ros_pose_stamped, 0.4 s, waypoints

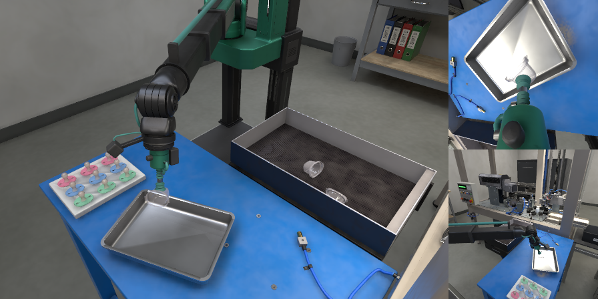R 850 574 83, 27 22 -94, 3 -97 -22, 0. Camera 1098 1010 565, -57 -55 -61, -70 72 1
pose: {position: {x: 0.8502, y: 0.5745, z: 0.0828}, orientation: {x: -0.984, y: 0.001, z: -0.137, w: 0.113}}
gripper: {position: 0.0000}

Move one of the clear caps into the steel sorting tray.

pose: {position: {x: 0.8735, y: 0.5659, z: 0.0276}, orientation: {x: -0.984, y: 0.001, z: -0.138, w: 0.113}}
